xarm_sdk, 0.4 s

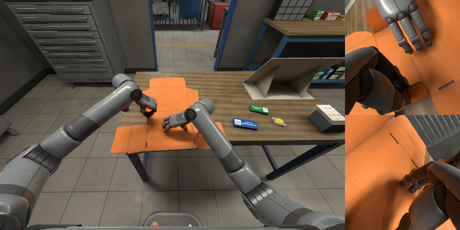R 531 -17 818, 25 4 -97, -3 100 3, 93, tips 16 -8 123, 29 102 124, 6 101 125, -17 101 121. L 583 132 875, 13 23 -96, -19 96 20, 0, tips 15 -39 124, 24 -53 125, 6 -54 124, -14 -42 56. Base. Head 0 49. Camera 125 -1 1391, 66 0 -75, 0 -100 0
right.set_servo_cartesian([530.6, -16.7, 817.7, 178.0, 14.5, -179.0])
right.set_gripper_position(821)
right.move_thumb(16.4, -8.0, 123.3)
right.move_index(28.6, 101.7, 124.4)
right.move_middle(5.6, 100.8, 124.5)
right.move_ring(-17.4, 100.6, 120.5)
left.set_servo_cartesian([583.0, 132.0, 874.7, 168.2, 9.9, -170.7])
left.set_gripper_position(0)
left.move_thumb(15.3, -39.3, 123.6)
left.move_index(24.0, -52.8, 125.3)
left.move_middle(5.6, -54.0, 123.8)
left.move_ring(-13.5, -42.4, 56.3)
base.move(0.0, 0.0, 0.0)
head.move(0.1, 48.7)

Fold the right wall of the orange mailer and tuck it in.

right.set_servo_cartesian([531.6, -18.0, 802.5, 178.5, 14.0, -179.3])
right.set_gripper_position(690)
right.move_thumb(20.6, -0.7, 125.1)
right.move_index(28.6, 98.5, 125.1)
right.move_middle(5.6, 100.9, 124.5)
right.move_ring(-17.1, 100.8, 120.5)
left.set_servo_cartesian([553.5, 127.8, 859.1, 170.3, 23.5, -165.3])
left.move_thumb(19.6, -59.2, 115.8)
left.move_index(23.0, -40.9, 120.7)
left.move_middle(5.6, -46.4, 120.3)
left.move_ring(-13.4, -42.4, 56.1)
base.move(-0.1, 0.0, 0.0)
